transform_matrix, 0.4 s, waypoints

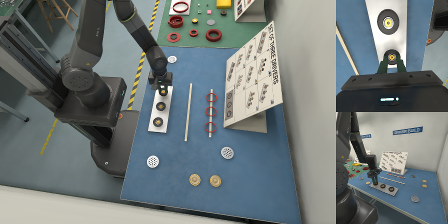R 377 96 38, 0 0 -100, -100 0 0, 23. Base. Camera 551 -449 840, -14 46 -88, 99 13 -9
matrix: -0.004 -1.000 0.000 0.377 -1.000 0.004 -0.003 0.096 0.003 0.000 -1.000 0.038; gripper: 0.023
base: 0.000 0.000 0.000

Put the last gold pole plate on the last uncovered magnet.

matrix: -0.004 -1.000 0.000 0.377 -1.000 0.004 -0.002 0.096 0.002 0.000 -1.000 0.043; gripper: 0.019
